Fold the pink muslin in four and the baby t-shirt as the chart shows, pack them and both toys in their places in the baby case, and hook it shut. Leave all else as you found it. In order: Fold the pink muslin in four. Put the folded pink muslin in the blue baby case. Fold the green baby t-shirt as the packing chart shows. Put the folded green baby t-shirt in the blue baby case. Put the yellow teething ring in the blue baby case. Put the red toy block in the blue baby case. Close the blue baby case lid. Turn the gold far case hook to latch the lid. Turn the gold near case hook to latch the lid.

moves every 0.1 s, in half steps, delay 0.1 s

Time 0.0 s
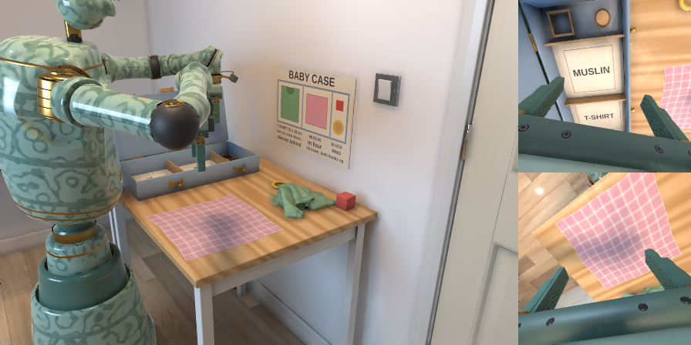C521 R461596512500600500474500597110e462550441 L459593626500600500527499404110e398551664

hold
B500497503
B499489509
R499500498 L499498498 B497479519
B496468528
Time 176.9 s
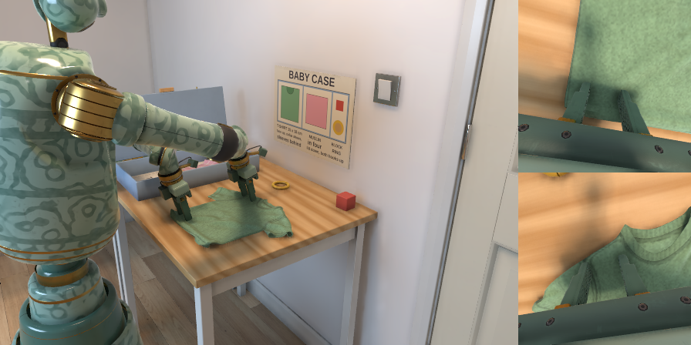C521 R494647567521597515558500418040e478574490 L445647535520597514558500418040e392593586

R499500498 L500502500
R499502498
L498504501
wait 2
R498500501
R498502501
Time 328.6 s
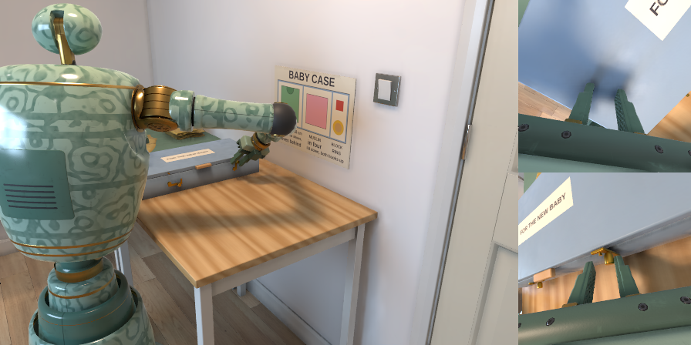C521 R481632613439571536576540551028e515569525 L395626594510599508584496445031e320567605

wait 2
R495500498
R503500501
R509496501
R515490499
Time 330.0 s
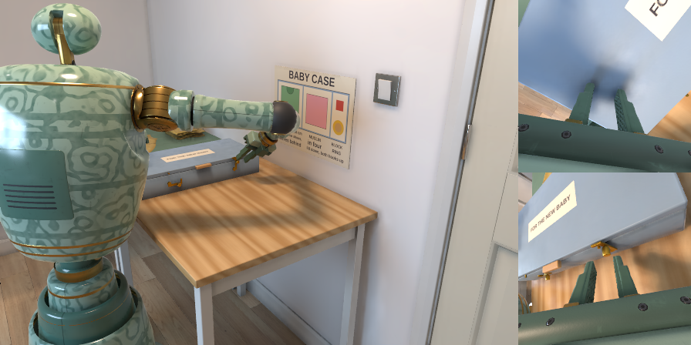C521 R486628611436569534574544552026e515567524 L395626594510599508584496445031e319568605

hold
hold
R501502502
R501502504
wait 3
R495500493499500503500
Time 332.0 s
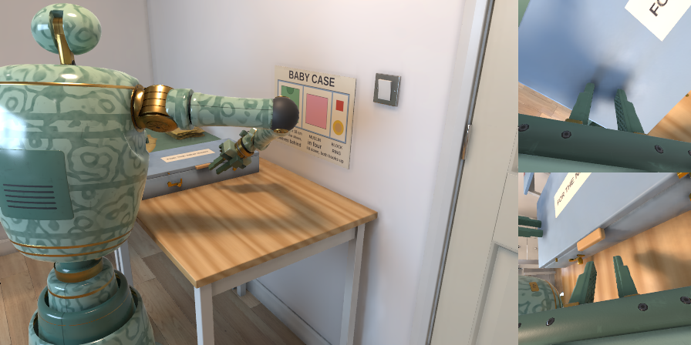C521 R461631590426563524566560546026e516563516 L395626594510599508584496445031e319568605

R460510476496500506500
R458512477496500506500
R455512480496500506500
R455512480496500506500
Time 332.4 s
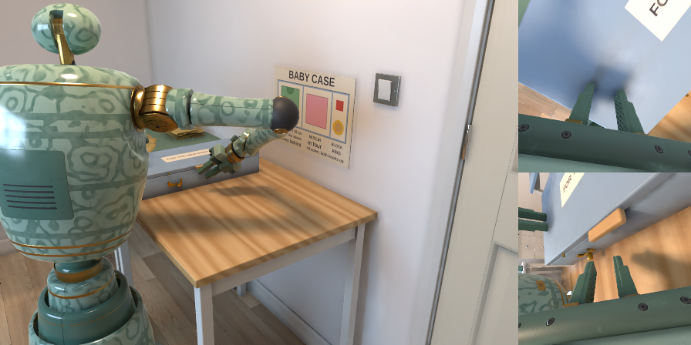C521 R452633584423560522563564544026e516563515 L395626594510599508584496445031e319568605

R455514482498498505500
R458514483498498505500
R461514486497500503500
R466512489497500503500
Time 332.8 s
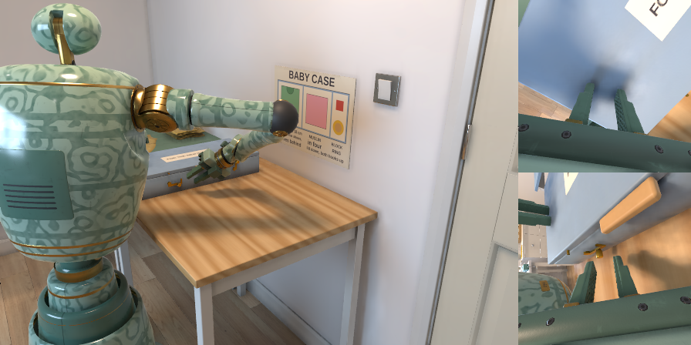C521 R442636580421558520560568542026e516566517 L395626594510599508584496445031e319568605

R471510491497500503500
R479506495
R486504497
hold
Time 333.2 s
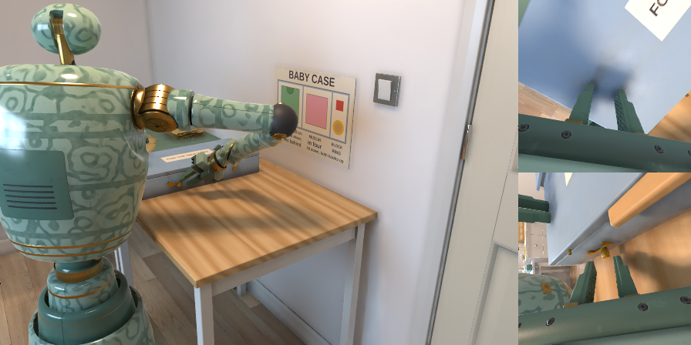C521 R437638579420557519559569541026e516568518 L395626594510599508584496445031e319568605

hold
R500500500
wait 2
R499502503
R497504503
R492506503499500503500
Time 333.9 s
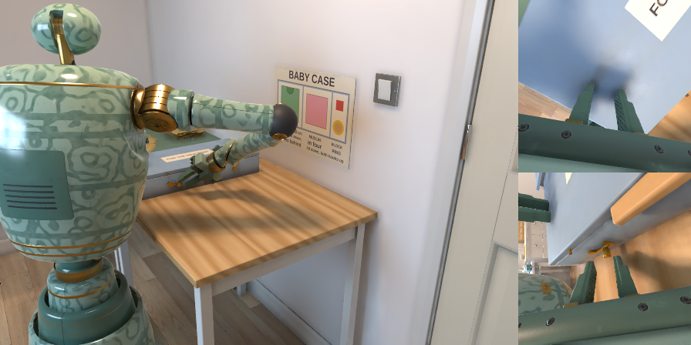C521 R437638579420557519559569541026e515569519 L395626594510599508584496445031e319568605

R491508503
R487508505
R486508507
R488508507
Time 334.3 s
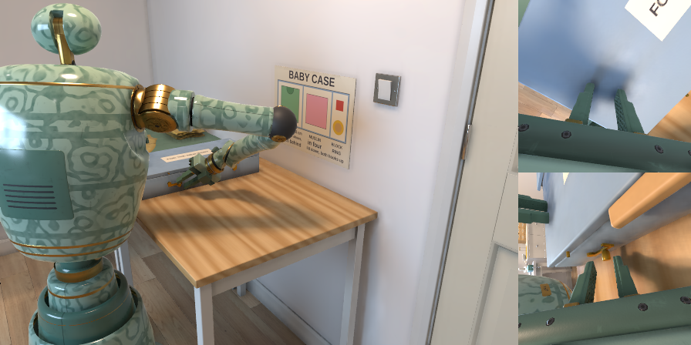C521 R435639579419556519558570541026e515570520 L395626594510599508584496445031e319568605

R489508504499500503500
R491508503e498504513
R495506504
hold
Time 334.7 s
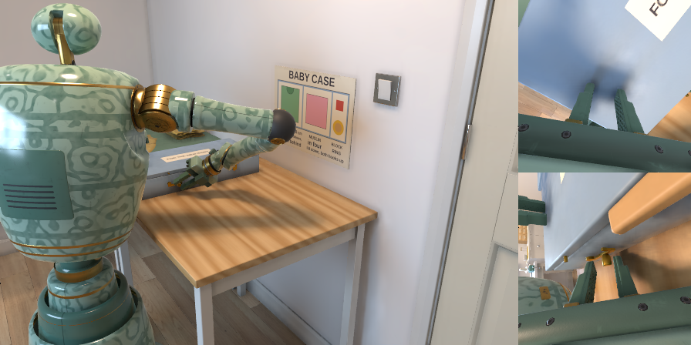C521 R432641580419555518558571541026e515572523 L395626594510599508584496445031e319568605

hold
R500500500
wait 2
R498496501499500498500
R497492499501500497500
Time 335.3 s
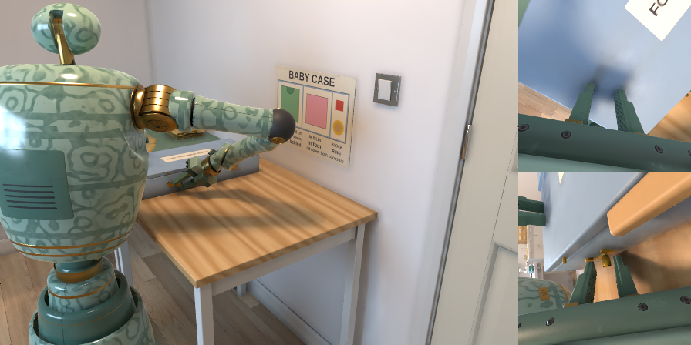C521 R432641580419556518558571541026e515572523 L395626594510599508584496445031e319568605

R497492497503500497500
R497492497
R495490498501500497500
R495490498
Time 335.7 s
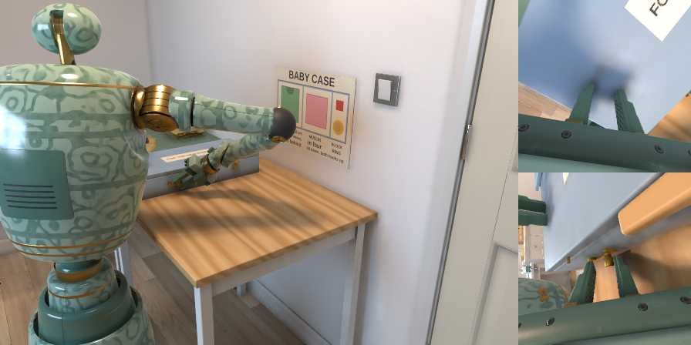C521 R432640580421558520560568541027e515571522 L395626594510599508584496445031e319568605

R495490498502498499500
R494490496502498499500
R492490496502498499500
R492490495502498499500
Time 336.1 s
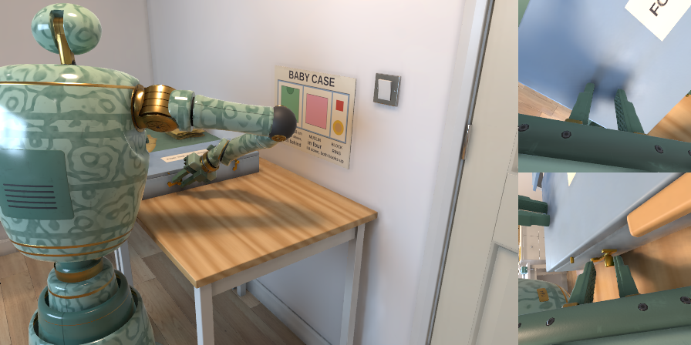C521 R432639580422559521561567542027e515570522 L395626594510599508584496445031e319568605

R492490495500498500500
R489490493500498500500
R492492495501498497500
R492492495
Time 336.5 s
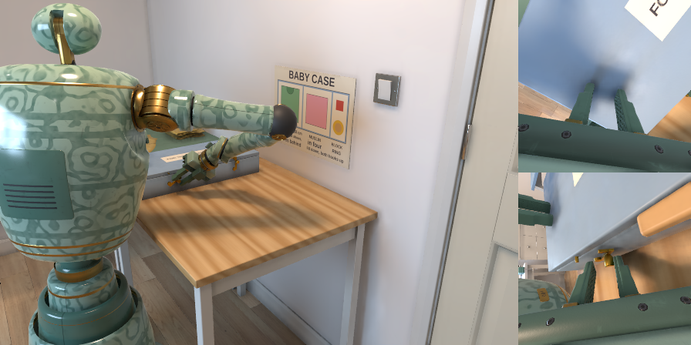C521 R432637580423560522563564543027e515569521 L395626594510599508584496445031e319568605

R489492493500498500500
R489492493500498500500
hold
hold
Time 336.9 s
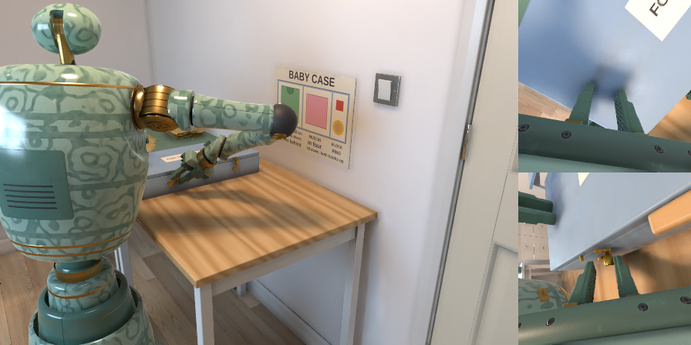C521 R431636579424561522564563544027e515568520 L395626594510599508584496445031e319568605

hold
R492496496500498500500
R492494496502498499500
R492492495502498499500
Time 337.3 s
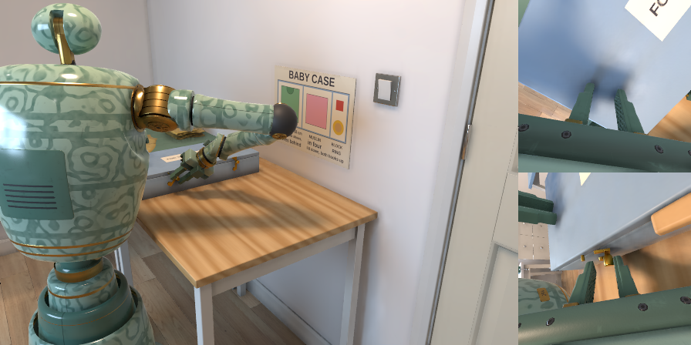C521 R430635579424562522564563544027e515568520 L395626594510599508584496445031e319568605

R492494495502498499500
R492494495501500497500
R492494496
R492494495501498497500
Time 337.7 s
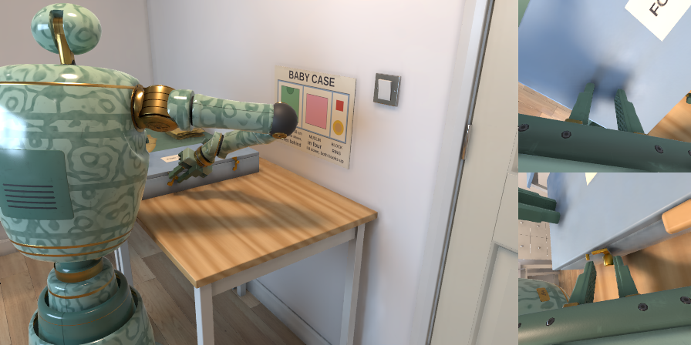C521 R429634579426563524566561545027e516568520 L395626594510599508584496445031e319568605

R492494495
R490494495502498499500
R490496495502500499500
R490496495501500497500
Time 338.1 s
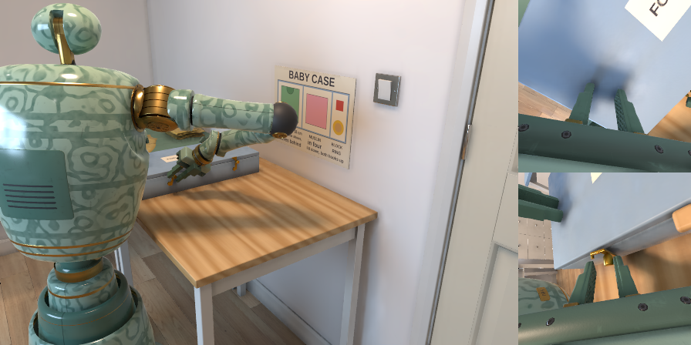C521 R428633578427564524566559546026e516567520 L395626594510599508584496445031e319568605

R492498495
R492498495501498497500
R492498495
R490498495501500497500
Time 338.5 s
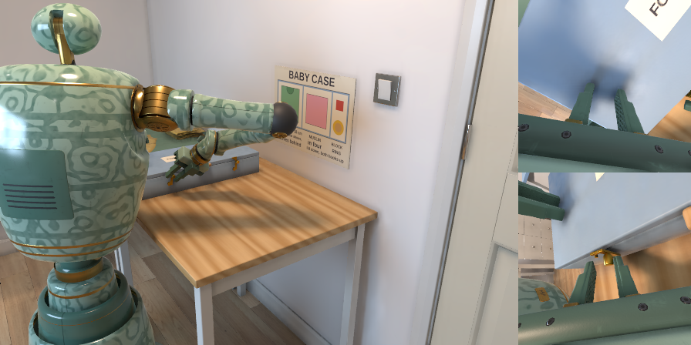C521 R427633577428565525567557547026e516567520 L395626594510599508584496445031e319568605

R490498495502500499500
R492498495
R494500496500498500500
hold
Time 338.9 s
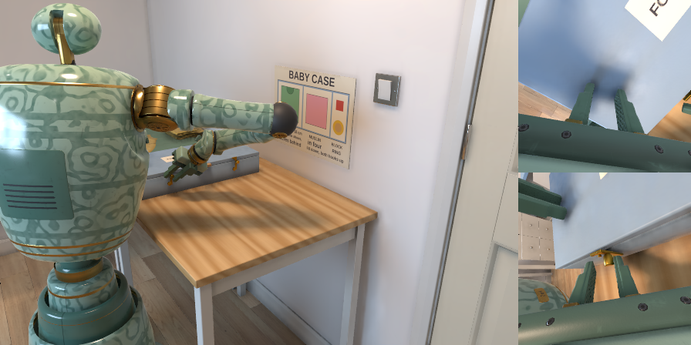C521 R426633577429565526568556547027e516568520 L395626594510599508584496445031e319568605

R492498496
hold
hold
R492498495
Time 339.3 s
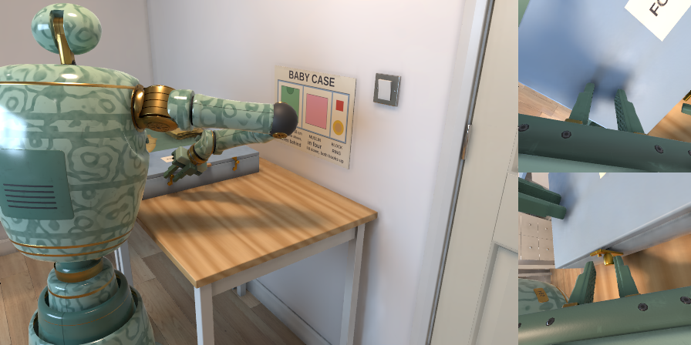C521 R426633576429566526569556547027e516568520 L395626594510599508584496445031e319568605

hold
R489498493
hold
hold
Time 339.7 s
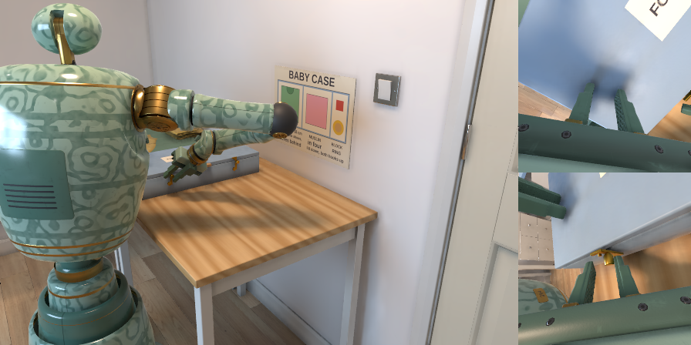C521 R426633576429566526569555547028e516568520 L395626594510599508584496445031e319568605

R492498496
R497500497
R500500500 L502512499
R505500502 L500510500499500498503
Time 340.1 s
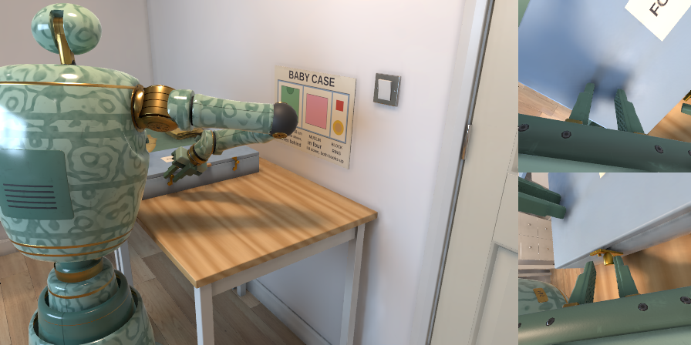C521 R426633576429566526568556547026e516568520 L395626594510599508584496445031e319568605

R511496502 L500504500
R515492501 L496494501499500498503
R518488496 L494478500
R518482491500500500503 L491464499501500497504
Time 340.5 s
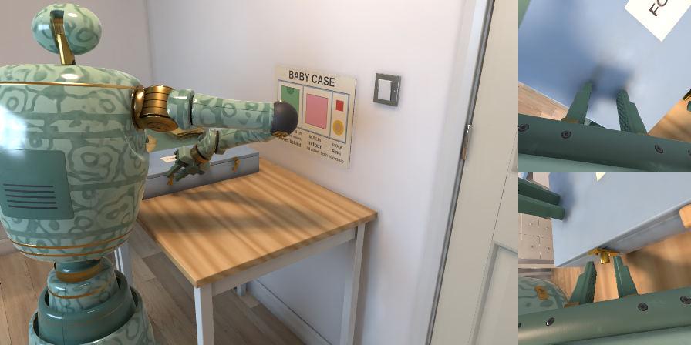C521 R429632577429565525568556547026e516566518 L395626594510599508584496445036e319567605

R522478490 L490460497
R524478491500500500508 L489462498500500500508
R529478492 L483466500
R534476494502500499509 L477470500498498501507
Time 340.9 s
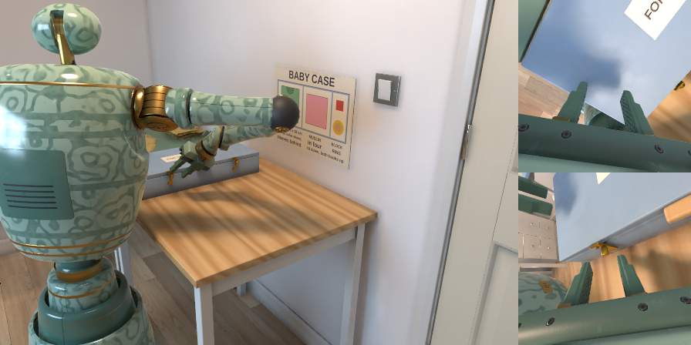C521 R435627575429565525568556547037e516560511 L392617594511599508584495445048e316560606

R541474496 L466472500e466486500
R548472498504500499510 L458474500500496500508
R555470499504502499500 L449474499500496500500
R556470501504502501500 L448474497500496500500
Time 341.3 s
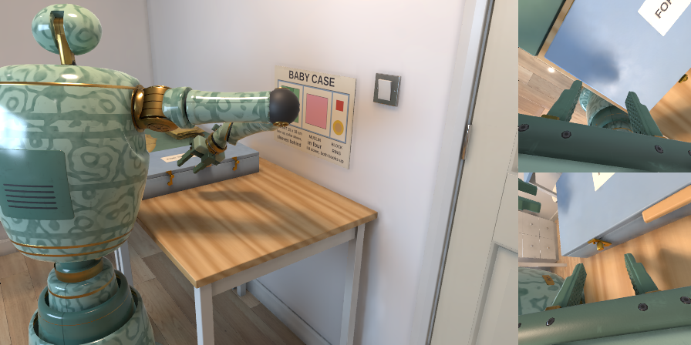C521 R445621574430565527569554548056e515554502 L384611594511599508585495447063e307556605

R537480502 L465484498
L485494501
L498500501498500501500
hold
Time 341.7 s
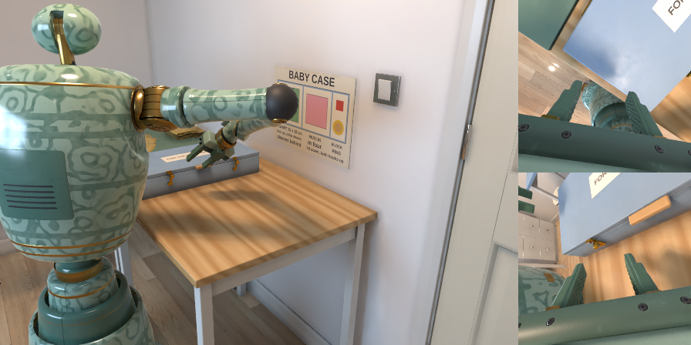C521 R449618575429565528569554548056e514552499 L379609594511599508585495448063e303554604

hold
hold
R499500498
R499500496
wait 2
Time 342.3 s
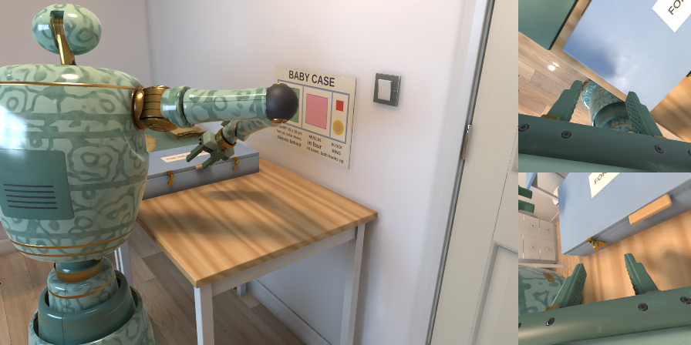C521 R449618574429565528569554548056e514552499 L380609593511599508585494448063e303554604

hold
R526486501502502499509e494498483 L472490499500496500508
R555472504506502498518e490492465 L444478499500494500516
R567464503508502497500e487490464 L429474498499494498500
R567466503506502498509e488490468 L429474498499494498507
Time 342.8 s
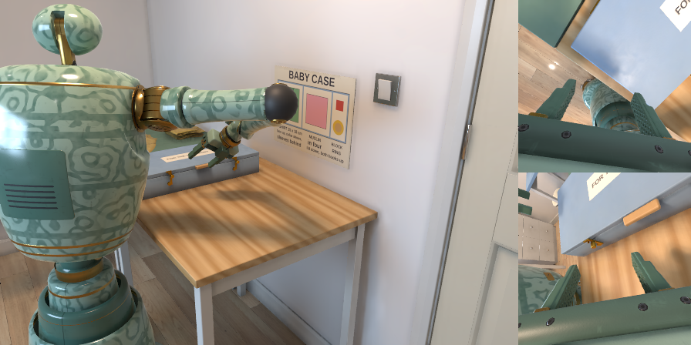C521 R456614575430565531570552549074e512551493 L372606593511599508587494450079e293552601

R566470506506502498500 L432478501498494501500
R562470507506502498509 L434480500498494501508
R557472505506502498500 L438480499498494501500
R553474504504502499509 L442482500500494500508
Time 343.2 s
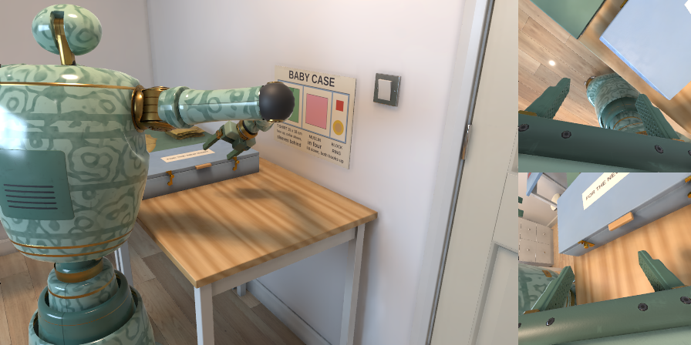C521 R470608576431564534571549550092e510549489 L358602593512599508589493454094e278550595

R544480505504502499500 L451486501
R536484504504502499509 L460490502499496503508
R526488501 L470492500
R517492500 L480496499
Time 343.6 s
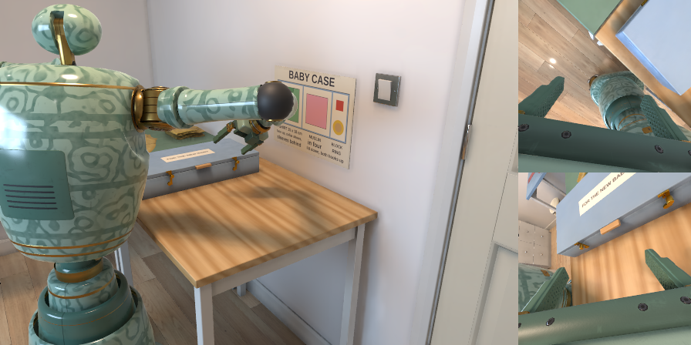C521 R479604577432564537572547550110e510549488 L349599593511599508590493457110e270549589

R509496501502500499500 L491498499500500500500
hold
hold
hold
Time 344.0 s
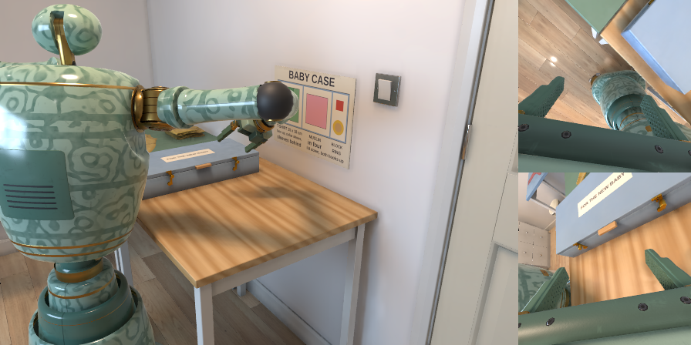C521 R480603577433564538572547551110e510549488 L347599593511599508590493457110e269549588

hold
hold
hold
hold
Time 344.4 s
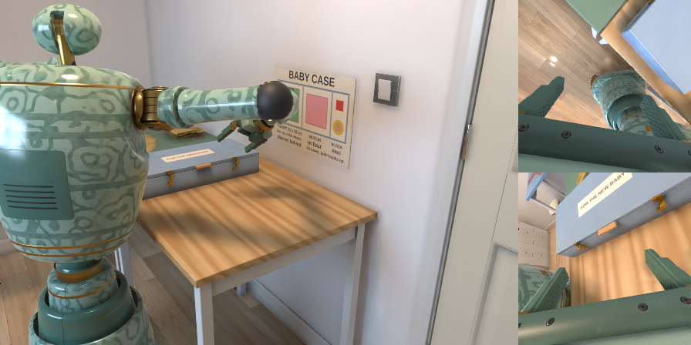C521 R480603577433564538572547551110e510549488 L347599593511599508590493457110e269549588

hold
hold
hold
hold
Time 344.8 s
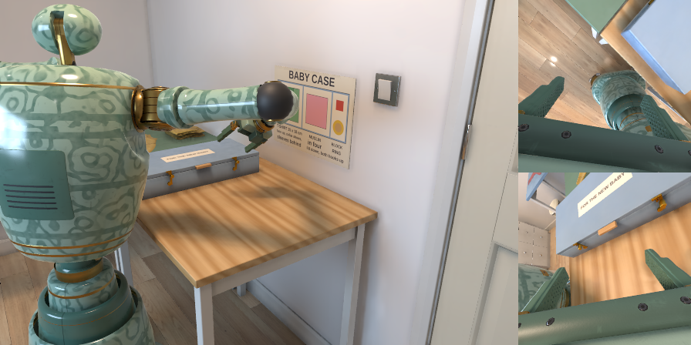C521 R480603577433564538572547551110e510549488 L347599593511599508590493457110e269549588

done
